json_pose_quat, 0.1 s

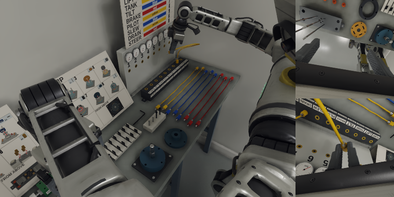R 565 -327 224, 24 4 -97, -57 82 -11, 13. L 386 406 318, 0 0 -100, 0 -100 0, 110. Base. Camera 117 502 735, 45 -60 -67, -82 -57 -4
{"right": {"position": [0.565, -0.327, 0.224], "rotation": [0.123, -0.303, 0.945, -0.017], "gripper": 0.013}, "left": {"position": [0.386, 0.406, 0.318], "rotation": [0.000, 1.000, 0.000, 0.001], "gripper": 0.110}, "base": [0.000, 0.000, 0.000]}

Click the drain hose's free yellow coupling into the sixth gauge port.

{"right": {"position": [0.568, -0.362, 0.238], "rotation": [0.177, -0.192, 0.965, -0.021], "gripper": 0.000}, "left": {"position": [0.386, 0.406, 0.317]}}
